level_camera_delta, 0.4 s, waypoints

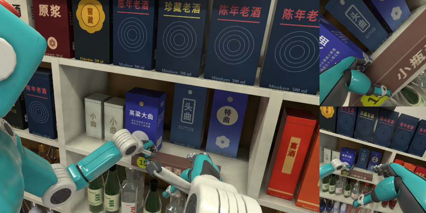R 48 241 332, -41 67 63, 55 -36 75, 63, tips 10 -8 81, 14 69 82, 3 70 83, -8 70 80, -19 69 68. L 3 457 719, 30 93 22, -33 31 -89, 55, tips 11 2 83, 14 -65 83, 2 -59 83, -8 -59 80, -18 -63 70. Camera 1806, 2 36 93, 100 -7 0

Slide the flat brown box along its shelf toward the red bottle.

R501500499 L552501494500499500485t500454490i500520501m501513498r500505500l500502500
